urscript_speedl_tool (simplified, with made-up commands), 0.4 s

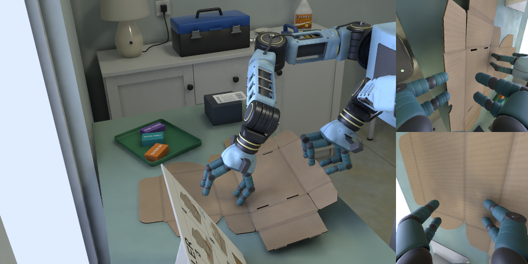R 25 623 861, -44 89 -6, 89 45 12, 78, tips 19 -48 131, 19 46 131, -19 47 131, -19 -48 131. L 261 583 892, -56 83 -7, -82 -56 -11, 39, tips 19 27 112, 19 -28 112, -19 -28 112, -19 27 111. Base. Camera 661, -3 46 89, 100 6 0

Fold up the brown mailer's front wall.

right: speedl(in_tool([0.000, 0.000, 0.000, 0.00, 0.00, 0.00]), a=5)
right: rq_move(36)
right: set_thumb([0.000, 0.000, 0.000])
right: set_index([0.000, 0.005, 0.000])
right: set_middle([0.000, 0.003, -0.001])
right: set_ring([0.000, 0.000, 0.000])
left: speedl(in_tool([0.001, 0.081, -0.042, 0.00, 0.00, 0.00]), a=5)
left: rq_move(170)
left: set_thumb([0.000, 0.000, 0.000])
left: set_index([0.000, 0.001, -0.003])
left: set_middle([0.000, 0.003, -0.002])
left: set_ring([0.000, 0.000, 0.000])
set_base([0.000, 0.000, 0.000])
